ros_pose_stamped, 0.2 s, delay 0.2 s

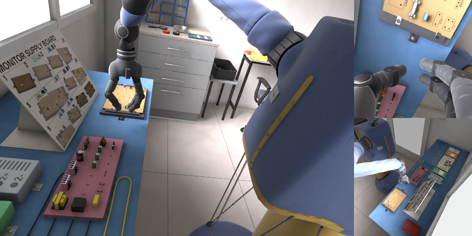R 626 -127 94, -4 7 -100, -90 -44 0, 23, tips 0 -23 177, 15 22 178, -15 22 178. Camera 427 577 531, 0 -84 -53, -98 -11 17
pose: {position: {x: 0.6263, y: -0.1266, z: 0.0942}, orientation: {x: -0.846, y: 0.531, z: 0.034, w: 0.020}}
gripper: {position: 0.0225}
thumb: {thumb_x: 0.0000, thumb_y: -0.0232, thumb_z: 0.1768}
index: {index_x: 0.0152, index_y: 0.0218, index_z: 0.1781}
middle: {middle_x: -0.0152, middle_y: 0.0218, middle_z: 0.1779}

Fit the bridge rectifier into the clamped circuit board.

pose: {position: {x: 0.6154, y: -0.0351, z: 0.0923}, orientation: {x: -0.964, y: 0.267, z: 0.014, w: 0.005}}
gripper: {position: 0.0221}
thumb: {thumb_x: 0.0000, thumb_y: -0.0227, thumb_z: 0.1767}
index: {index_x: 0.0152, index_y: 0.0219, index_z: 0.1781}
middle: {middle_x: -0.0152, middle_y: 0.0214, middle_z: 0.1779}
